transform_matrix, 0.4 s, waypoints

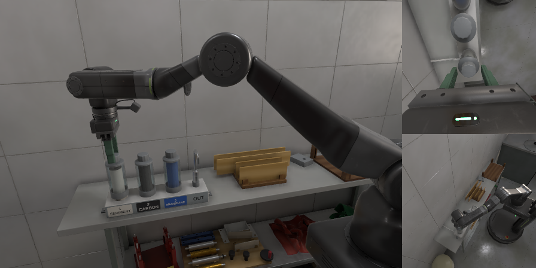R 433 629 197, 0 0 -100, -100 2 0, 57. Base. Camera -279 491 500, 92 -18 -34, -20 -98 -3
matrix: -0.018 -1.000 -0.002 0.433 -1.000 0.018 -0.003 0.629 0.003 0.002 -1.000 0.197; gripper: 0.057
base: 0.000 0.000 0.000

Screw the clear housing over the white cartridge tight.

matrix: 0.763 -0.646 0.000 0.433 -0.646 -0.763 0.002 0.628 -0.002 -0.002 -1.000 0.194
